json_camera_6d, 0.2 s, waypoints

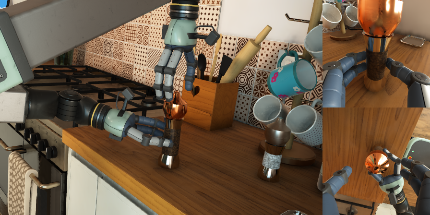R 36 -42 720, -7 95 29, -52 21 -82, 91, tips 0 -55 145, 12 54 146, -12 54 147. L 15 71 751, 95 31 -8, -16 23 -96, 30, tips 0 24 145, 12 -23 146, -12 -24 146. Camera 1225, 11 -96 -25
{"right": {"position": [0.036, -0.042, 0.720], "rotation": [0.848, 0.210, -0.486, -0.525, 0.213, -0.824], "gripper": 0.091, "thumb": [0.000, -0.055, 0.145], "index": [0.012, 0.054, 0.146], "middle": [-0.012, 0.054, 0.147]}, "left": {"position": [0.015, 0.071, 0.751], "rotation": [0.278, -0.923, -0.264, -0.159, 0.227, -0.961], "gripper": 0.030, "thumb": [0.000, 0.024, 0.145], "index": [0.012, -0.023, 0.146], "middle": [-0.012, -0.024, 0.146]}}

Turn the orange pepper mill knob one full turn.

{"right": {"position": [0.038, -0.058, 0.705], "rotation": [0.848, 0.208, -0.487, -0.526, 0.236, -0.817], "gripper": 0.092, "thumb": [0.000, -0.054, 0.145], "index": [0.012, 0.053, 0.146], "middle": [-0.012, 0.054, 0.147]}, "left": {"position": [0.026, 0.065, 0.759], "rotation": [0.277, -0.924, -0.263, -0.152, 0.228, -0.962], "gripper": 0.015, "thumb": [0.000, 0.002, 0.137], "index": [0.012, -0.005, 0.139], "middle": [-0.012, -0.005, 0.139]}}
